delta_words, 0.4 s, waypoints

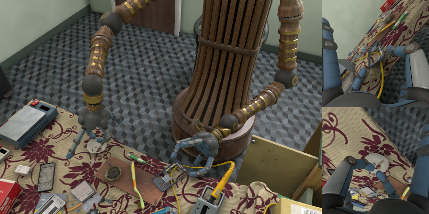R -292 930 718, -11 98 -14, 81 0 -59, 12, tips 0 -16 163, 144 0 159, 0 15 163, -144 0 159. L 81 956 608, -75 17 -64, -65 -1 76, 90, tips 0 55 179, 143 0 160, 0 -55 179, -146 0 158. Camera 972, -1 71 70, 100 1 0

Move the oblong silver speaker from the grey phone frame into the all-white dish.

R right 12 up 67 away 26 tipaway 0 open 1t500500500i502500498m500500500r498500498 L right 37 up 40 away 31 open 1t500499500i504500497m500500500r500500500
